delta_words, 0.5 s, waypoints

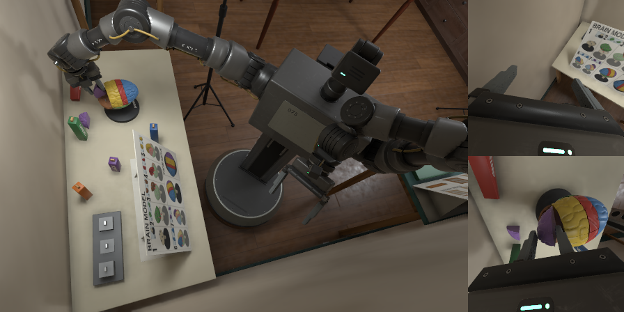R -346 998 669, 23 97 7, 88 -24 41, 36. L 302 688 168, -37 71 -61, -60 32 73, 110. Base. Camera 1955, 19 90 39, 98 -21 0

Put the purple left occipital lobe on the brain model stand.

R right 2 down 6 tipaway 0 close 3 L right 0 B500500500
